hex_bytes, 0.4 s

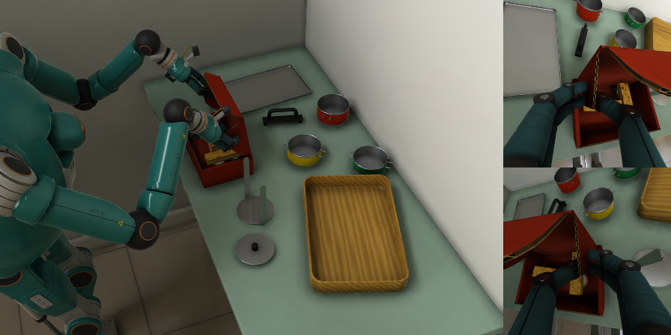R -87 1215 1307, 50 76 42, 41 22 -89, 0, tips 0 -8 145, 12 7 146, -12 8 146. L -159 1213 1502, 65 76 -2, 21 -21 -95, 0, tips 0 8 146, 12 -7 146, -12 -8 146. Base. Camera 2151, -2 71 70, 100 2 0

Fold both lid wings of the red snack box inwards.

7157F180F7BAA84835FFF80080080080080080080080080070B82B817836A7F7D1FFF8008008008008008008007FC80C800800800
